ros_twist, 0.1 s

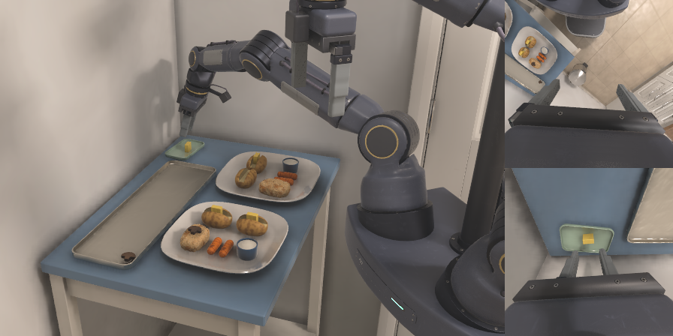R 359 -784 74, 23 -15 -96, 56 83 0, 39. L 372 61 482, 0 0 -100, 0 100 0, 110. Base. Camera 727 761 766, -31 -83 -46, -94 34 1

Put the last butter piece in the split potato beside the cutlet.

right_twist: {linear: {x: 0.001, y: -0.002, z: -0.094}, angular: {x: -0.02, y: -0.02, z: -0.03}}
right_gripper: {position: 0.036}
left_twist: {linear: {x: 0.000, y: 0.000, z: 0.000}, angular: {x: 0.00, y: 0.00, z: 0.00}}
left_gripper: {position: 0.110}
cmd_vel: {linear: {x: 0.000, y: 0.000}, angular: {z: 0.00}}
